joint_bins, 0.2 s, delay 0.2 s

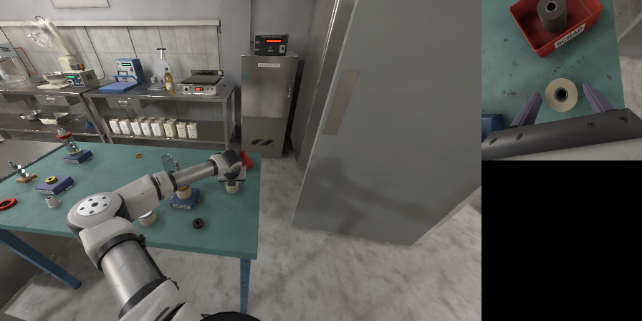R joints -47 93 96 106 112 68 -59, 831 -57 42, 46 -5 -89, -10 -100 1, 79. Torso joints 637. Base. Camera 256 -13 593, 79 -12 -60, -14 -99 0

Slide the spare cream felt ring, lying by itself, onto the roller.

128 128 128 128 129 128 128 114 128 128 128 128
